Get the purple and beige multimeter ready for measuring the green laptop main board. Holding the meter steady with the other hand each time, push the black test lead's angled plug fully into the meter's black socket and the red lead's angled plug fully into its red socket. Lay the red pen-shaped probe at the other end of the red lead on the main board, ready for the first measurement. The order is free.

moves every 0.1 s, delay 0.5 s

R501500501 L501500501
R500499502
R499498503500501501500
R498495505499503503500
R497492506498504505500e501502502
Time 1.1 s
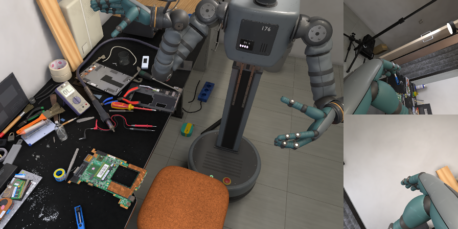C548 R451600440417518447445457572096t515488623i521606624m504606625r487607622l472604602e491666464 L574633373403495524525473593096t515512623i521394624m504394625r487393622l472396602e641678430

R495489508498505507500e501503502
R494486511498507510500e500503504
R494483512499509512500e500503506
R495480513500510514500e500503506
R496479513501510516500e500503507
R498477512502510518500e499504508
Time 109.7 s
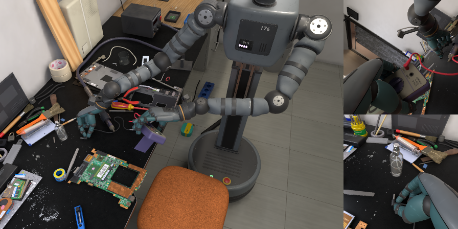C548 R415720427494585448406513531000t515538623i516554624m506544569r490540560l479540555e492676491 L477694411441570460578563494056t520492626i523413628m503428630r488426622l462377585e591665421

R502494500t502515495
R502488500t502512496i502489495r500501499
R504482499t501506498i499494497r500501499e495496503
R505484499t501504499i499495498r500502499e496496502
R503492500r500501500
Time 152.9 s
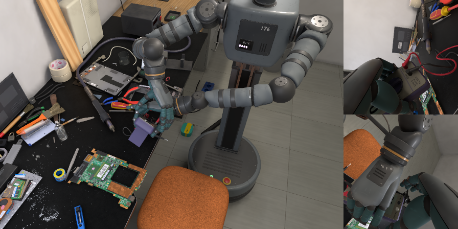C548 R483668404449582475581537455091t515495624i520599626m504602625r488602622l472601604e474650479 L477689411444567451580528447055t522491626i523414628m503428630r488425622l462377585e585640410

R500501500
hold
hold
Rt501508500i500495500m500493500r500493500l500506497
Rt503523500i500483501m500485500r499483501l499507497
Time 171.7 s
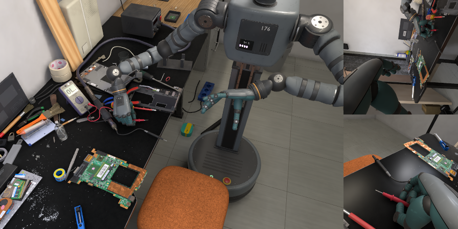C548 R461724448533594498501497400000t517536607i518557609m506543574r490540566l478539560e494675512 L541674410453567442588528461096t512514622i521394624m504394626r487393622l462377585e647641404

R502500500m500500497r500500497l501500497
Rm500500497r500500497l500500498
R501501500t500504499i500496499m500500497r500500497l500500498
Rm500500497r500501497l500500498 L501500500
Rm500500497l500501498
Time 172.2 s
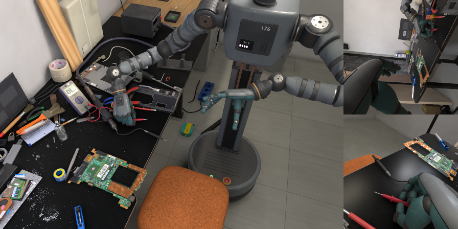C548 R461724448533594498501497400000t518535605i519555607m506543571r490540563l479540557e494675511 L541674410453567442588528461096t512514622i521394624m504394626r487393622l462377585e647641404

Rt500503499m500500497r500501498l500501498
R501501501
hold
Rm500501499r500501499l500501499
R501499501
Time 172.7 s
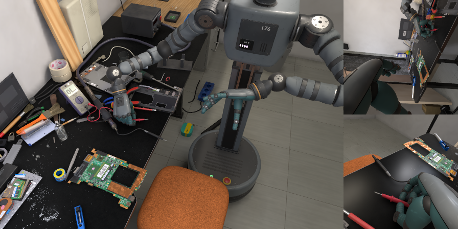C548 R461724448533594497501497400000t518536605i519555608m506544566r490540559l479540554e494675511 L541674410453567442588528461096t512514622i521394624m504394626r487393622l462377585e647641404

R502495501
R501491501t501505498m500501499r500501499
R501487501
R500481497500503500500
R499471489500508500500
R496470482500512500500
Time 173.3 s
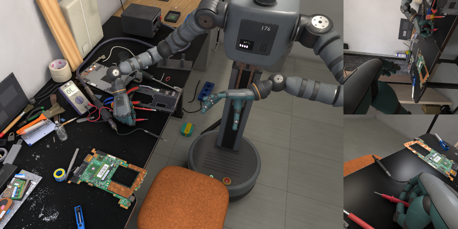C548 R461724448533594498501497400000t518536605i519555608m506544563r490542557l478542552e494675511 L541674409453567442588528461096t512514622i521394624m504394626r487393622l462377585e647641404

R494477478500515500500
R493485476499517500500
R492492475499518500500
R492495475500518500500
R492496475500518500500
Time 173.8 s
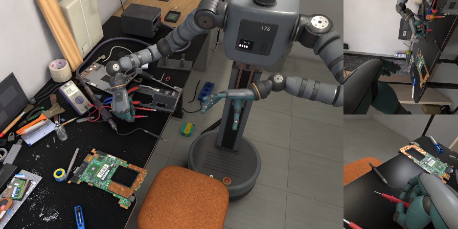C548 R461715446533594496495497400000t518536606i519555608m506545562r490543556l478542551e494674513 L541674410453567442588528461096t512514622i521394624m504394626r487393622l462377585e647641404

R492496475499518501500
R492497475500518501500
R491497475500519500500
R490499475499519500500
R488502476500518501500
